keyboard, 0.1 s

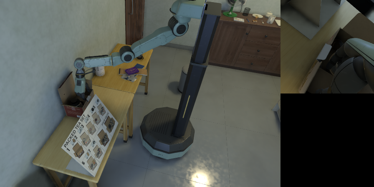R -380 1047 1085, 11 95 29, -19 31 -93, 36, tips 19 18 149, 20 94 150, 8 52 90, -13 48 80. Base. Camera 1881, 3 68 73, 100 -4 0

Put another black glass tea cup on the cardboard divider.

> r16
